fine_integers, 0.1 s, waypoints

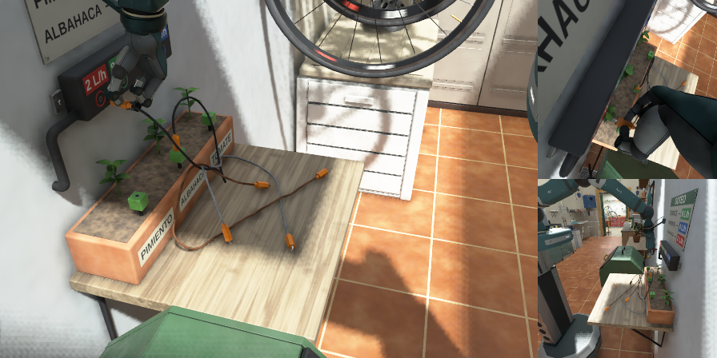R 720 180 262, 24 62 -75, -6 -76 -65, 3, tips 18 31 106, 19 55 108, 7 45 63. Base. Camera 218 724 619, 34 -74 -58, -91 -41 -2
71961,18034,26160,-24288,1822,-2653,321,1768,3147,10620,1869,5470,10809,661,4464,6255,0,0,0

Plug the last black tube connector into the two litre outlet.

71952,18035,26174,-24299,1831,-2697,0,1769,3376,10412,1998,4856,10520,661,4447,6270,-2,0,-1
